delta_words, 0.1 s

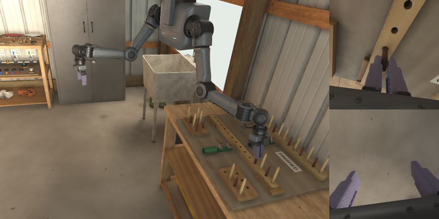R -509 700 1507, 0 100 0, 54 0 -84, 94. L 544 774 928, 13 97 -23, 87 0 49, 14. Base. Camera 870, 4 50 86, 100 -9 0

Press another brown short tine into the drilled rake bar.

R right 0 L down 1 tipaway 0 open 10 B500500500
